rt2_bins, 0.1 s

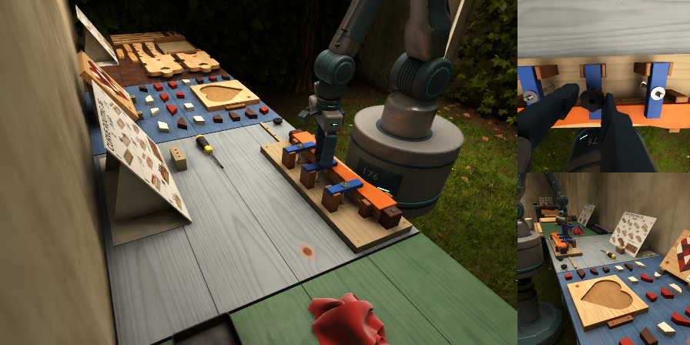R 332 -123 109, 0 0 -100, -65 -76 0, 40. Base. Camera 1054 260 597, -62 -53 -58, -66 75 3

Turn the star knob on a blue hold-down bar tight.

0 126 130 128 128 126 92 254 128 128 128
